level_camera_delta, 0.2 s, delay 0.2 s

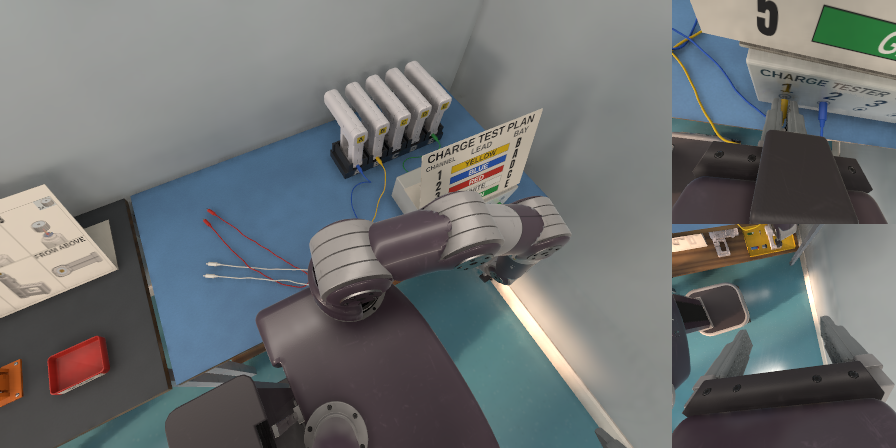R 398 480 -48, 15 90 41, 89 -30 33, 94. L 329 875 401, -35 66 67, 89 2 45, 10. Base. Head 63 63. Camera 932, 0 89 45, 100 0 0

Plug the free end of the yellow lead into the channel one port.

R500500500 L496499509500500500490 B500500500
